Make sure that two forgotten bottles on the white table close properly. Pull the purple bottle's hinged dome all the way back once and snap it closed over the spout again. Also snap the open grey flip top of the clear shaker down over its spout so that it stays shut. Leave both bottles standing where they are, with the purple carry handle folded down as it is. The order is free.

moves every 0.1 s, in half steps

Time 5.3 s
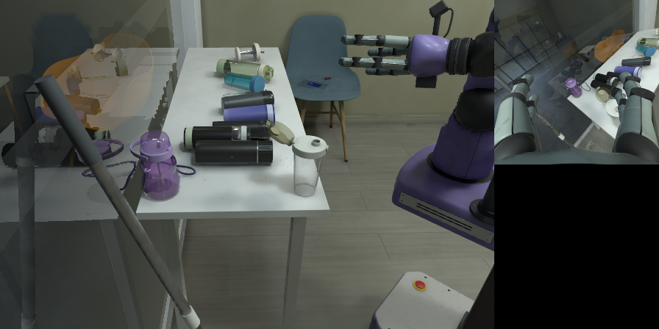C534 R550558430418519554557538573126t518426647i518574647m482574647r482426647e637508461

hold
R501504509492508500500
R502512521480522498500
R501522536468536496500
R504528547457548497500
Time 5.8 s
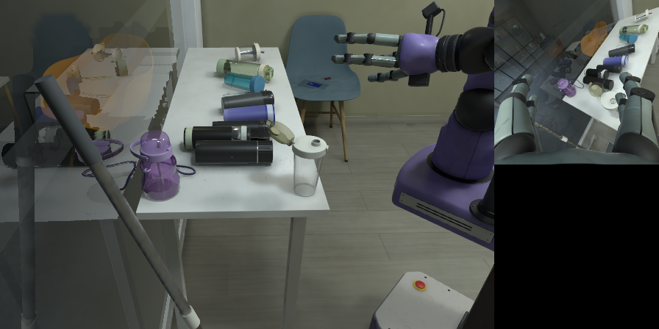C534 R551562436430531565570549552126t518426647i518574647m482574647r482426647e635508460

R507530552452558500500
R508532549453562502500
R509530545456562505500
R510528541458564508500
R511526537462566509500
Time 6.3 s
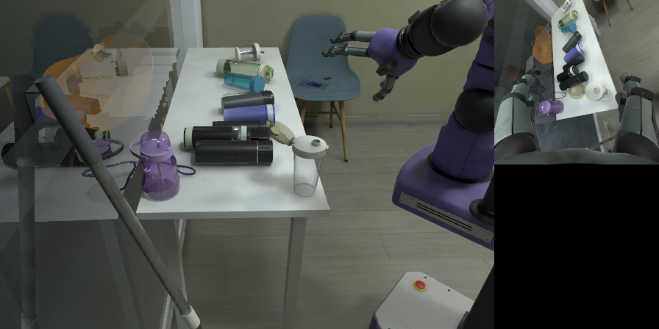C534 R555571449471560575577561481126t518426647i518574647m482574647r482426647e631508457

R511526533463568509500
R510524528465568510500
R509522524470568509500
R506520521472570510500
R505520518474572511500
